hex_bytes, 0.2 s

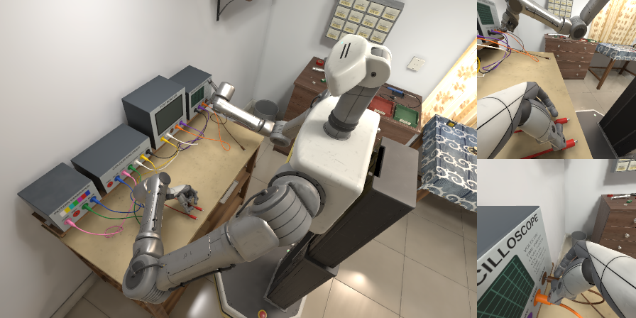R -48 864 1131, -58 80 17, 49 18 85, 0, tips 18 40 122, 19 62 124, 7 48 69, -11 46 62. L -68 960 529, 56 78 -29, -36 -9 -93, 6, tips 17 -35 122, 18 -67 123, 7 -47 80, -11 -43 71. Base. Camera 1744, 10 76 64, 99 -13 0

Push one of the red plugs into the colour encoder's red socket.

81F7FE818800800800FFF8278A97728327727598008008008008008007F97B38788148087FEF21800800800800800800800800800800800800800800800
